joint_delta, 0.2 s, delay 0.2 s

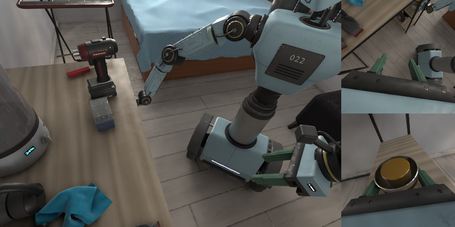R joints 4 54 -61 41 -61 -43 -6, 292 -730 440, 67 -66 -34, -71 -70 -2, 84. L joints 99 13 -90 60 -58 77 -55, 542 -23 888, -9 -52 -85, -98 18 -1, 59. Torso joints 79. Camera 832 -164 1276, -63 -24 -74, -45 89 9

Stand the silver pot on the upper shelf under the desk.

R500498500498499499501526
